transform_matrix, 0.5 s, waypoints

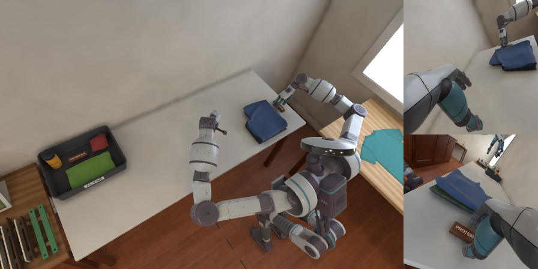R 703 -410 32, 0 7 -100, 10 99 7, 57, tips 22 19 153, 30 97 155, 5 97 154. L 686 295 263, 9 -10 -99, -65 75 -13, 94, tips 21 -1 154, 30 -115 155, 6 -115 155. Base. Camera 41 941 1546, 41 -36 -84, -55 -83 8
right matrix: -0.995 0.099 0.004 0.703 0.099 0.993 0.069 -0.410 0.003 0.069 -0.998 0.032; gripper: 0.057; thumb: 0.022 0.019 0.153; index: 0.030 0.097 0.155; middle: 0.005 0.097 0.154
left matrix: -0.758 -0.646 0.091 0.686 -0.652 0.752 -0.095 0.295 -0.007 -0.131 -0.991 0.263; gripper: 0.094; thumb: 0.021 -0.001 0.154; index: 0.030 -0.115 0.155; middle: 0.006 -0.115 0.155
base: 0.000 0.000 0.000

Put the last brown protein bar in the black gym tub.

right matrix: -0.995 0.099 0.004 0.703 0.099 0.993 0.069 -0.410 0.003 0.069 -0.998 0.023
left matrix: -0.758 -0.646 0.091 0.685 -0.652 0.752 -0.095 0.296 -0.007 -0.131 -0.991 0.262; thumb: 0.021 -0.002 0.154
